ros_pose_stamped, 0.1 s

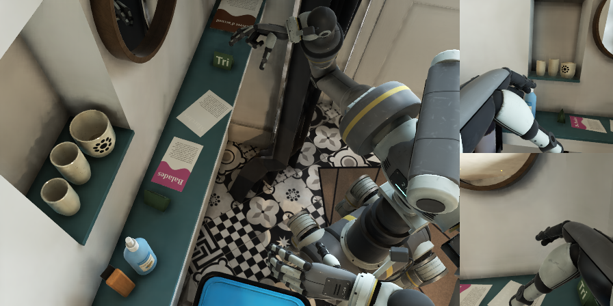R 290 -485 191, 81 17 -56, 39 -87 31, 81, tips 13 -11 103, 20 89 104, 5 90 105, -9 33 60, -18 32 53. L 492 6 258, -3 -82 -58, -88 30 -38, 81, tips 13 10 103, 18 -89 104, 3 -89 105, -11 -90 102, -24 -88 86. Camera 696 116 954, -25 -42 -87, -86 51 0
right_pose: {position: {x: 0.2902, y: -0.4854, z: 0.1906}, orientation: {x: 0.846, y: 0.254, z: 0.467, w: 0.041}}
right_gripper: {position: 0.0806}
right_thumb: {thumb_x: 0.0127, thumb_y: -0.0106, thumb_z: 0.1032}
right_index: {index_x: 0.0198, index_y: 0.0889, index_z: 0.1043}
right_middle: {middle_x: 0.0052, middle_y: 0.0896, middle_z: 0.1053}
right_ring: {ring_x: -0.0086, ring_y: 0.0330, ring_z: 0.0596}
right_little: {little_x: -0.0178, little_y: 0.0323, little_z: 0.0528}
left_pose: {position: {x: 0.4924, y: 0.0063, z: 0.2585}, orientation: {x: 0.447, y: -0.767, z: 0.389, w: 0.247}}
left_gripper: {position: 0.0806}
left_thumb: {thumb_x: 0.0126, thumb_y: 0.0103, thumb_z: 0.1033}
left_index: {index_x: 0.0178, index_y: -0.0890, index_z: 0.1043}
left_middle: {middle_x: 0.0033, middle_y: -0.0895, middle_z: 0.1053}
left_ring: {ring_x: -0.0106, ring_y: -0.0901, ring_z: 0.1021}
left_little: {little_x: -0.0236, little_y: -0.0879, little_z: 0.0857}

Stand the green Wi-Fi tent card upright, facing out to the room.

right_pose: {position: {x: 0.2904, y: -0.4861, z: 0.1899}, orientation: {x: 0.848, y: 0.256, z: 0.463, w: 0.043}}
right_thumb: {thumb_x: 0.0126, thumb_y: -0.0090, thumb_z: 0.1037}
right_index: {index_x: 0.0198, index_y: 0.0859, index_z: 0.1053}
right_middle: {middle_x: 0.0053, middle_y: 0.0876, middle_z: 0.1053}
right_ring: {ring_x: -0.0086, ring_y: 0.0340, ring_z: 0.0552}
right_little: {little_x: -0.0176, little_y: 0.0327, little_z: 0.0513}
left_pose: {position: {x: 0.4924, y: 0.0063, z: 0.2584}, orientation: {x: 0.447, y: -0.767, z: 0.389, w: 0.247}}
